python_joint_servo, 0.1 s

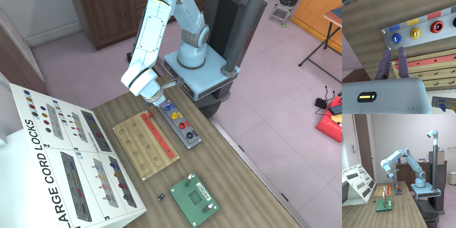R joints -22 32 18 84 -25 100 9, 445 305 76, -40 2 -92, 6 100 -1, 18. Torso joints 277. Base. Camera 682 671 695, -32 -43 -85, -83 55 4
arm.servo_j([-0.380, 0.560, 0.308, 1.471, -0.430, 1.744, 0.164])
arm.gripper.move(0.018)
torso.move(0.277)
base.move(0.000, 0.000, 0.000)

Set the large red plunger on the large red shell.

arm.servo_j([-0.387, 0.540, 0.339, 1.486, -0.551, 1.686, -0.015])
